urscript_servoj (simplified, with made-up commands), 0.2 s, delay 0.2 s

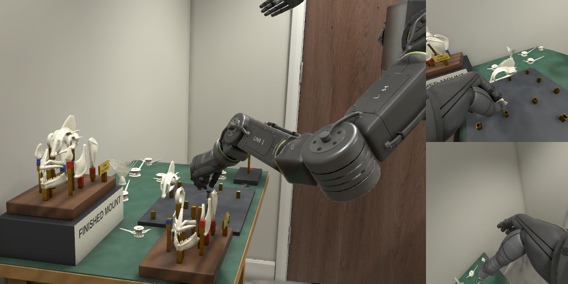R joints 43 132 -26 128 91 -37 119, 427 -405 497, 72 46 -52, 47 -88 -12, 81, tips 13 -10 103, 18 89 104, 3 90 105, -11 90 102, -24 88 86. L joints 41 40 -66 108 29 -49 78, 512 51 72, 0 -50 -87, -100 0 0, 0, tips 12 -31 104, 20 -41 105, 5 -44 105, -8 -34 53, -18 -33 48. Torso joints 766. Base. Camera 306 1133 424, 17 -96 -22, -98 -19 3
right: servoj([0.7427, 2.3008, -0.4493, 2.2400, 1.5849, -0.6396, 2.0743])
right: rq_move(0)
right: set_thumb([0.013, -0.010, 0.103])
right: set_index([0.018, 0.089, 0.104])
right: set_middle([0.003, 0.090, 0.105])
right: set_ring([-0.011, 0.090, 0.102])
right: set_little([-0.024, 0.088, 0.086])
left: servoj([0.7140, 0.7045, -1.1461, 1.8788, 0.5031, -0.8631, 1.3610])
left: rq_move(255)
left: set_thumb([0.012, -0.031, 0.104])
left: set_index([0.020, -0.041, 0.105])
left: set_middle([0.005, -0.044, 0.105])
left: set_ring([-0.008, -0.034, 0.053])
left: set_little([-0.018, -0.033, 0.048])
set_torso([0.766])
set_base([0.000, 0.000, 0.0000])

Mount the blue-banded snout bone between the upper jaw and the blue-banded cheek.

right: servoj([0.7432, 2.3010, -0.4495, 2.2396, 1.5859, -0.6399, 2.0732])
left: servoj([0.8160, 0.9830, -1.1134, 1.9632, 0.8234, -0.7781, 1.1942])
left: set_thumb([0.013, -0.040, 0.102])
left: set_index([0.019, -0.041, 0.104])
left: set_middle([0.005, -0.040, 0.104])
left: set_ring([-0.008, -0.034, 0.051])
left: set_little([-0.018, -0.033, 0.046])
